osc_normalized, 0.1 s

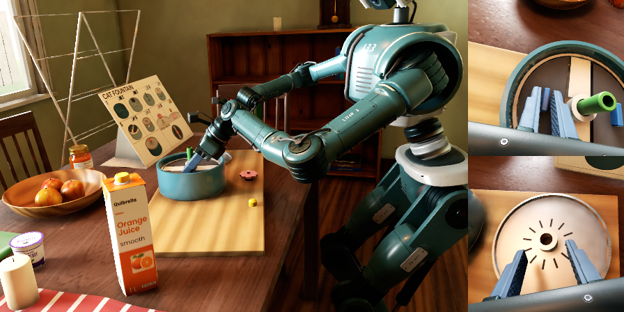R 577 -215 819, 63 24 -73, 35 -94 0, 53. L 608 79 846, 68 -1 -73, -1 -100 0, 15. Base. Camera 386 1183 1262, 8 -94 -33, -100 -6 -5

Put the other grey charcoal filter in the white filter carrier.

[0.055, 0.020, -0.056, 0.008, -0.004, 0.000, 0.04, -0.001, 0.000, 0.003, 0.000, 0.000, 0.000, 0.60, 0.000, 0.000, 0.000]
